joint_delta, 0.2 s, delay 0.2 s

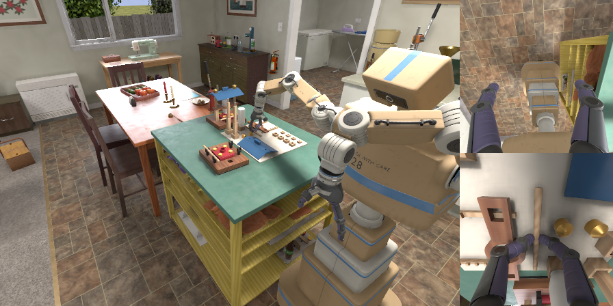R joints 54 115 -98 59 -49 28 48, -5 -814 26, 3 -17 -98, 100 1 3, 6, tips 0 -11 147, 0 11 147. L joints 139 -11 -126 73 -58 57 -94, 408 42 216, 0 0 -100, 0 -100 0, 126, tips 0 75 146, 0 -74 147. Torso joints 438. Base. Camera 892 342 768, -44 -72 -53, -85 53 -2

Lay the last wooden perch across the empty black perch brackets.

R500497499495501504499494t500509495i500485493 L500499500500500500500500
